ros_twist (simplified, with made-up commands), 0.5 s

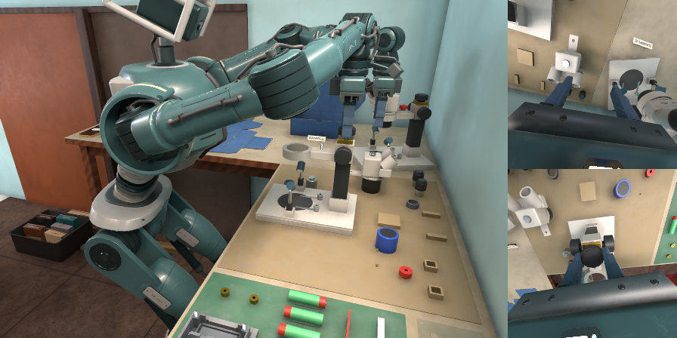R 455 -79 226, 0 0 -100, -10 -99 0, 36. L 574 130 191, 0 0 -100, 16 99 0, 71. Base. Camera 325 -852 472, -9 91 -41, 100 10 -1

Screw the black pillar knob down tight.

right_twist: {linear: {x: -0.002, y: -0.001, z: 0.000}, angular: {x: 0.00, y: -0.02, z: -2.21}}
right_gripper: {position: 0.000}
left_twist: {linear: {x: 0.000, y: 0.000, z: 0.000}, angular: {x: 0.00, y: 0.00, z: 0.00}}
left_gripper: {position: 0.071}
cmd_vel: {linear: {x: 0.000, y: 0.000}, angular: {z: 0.000}}
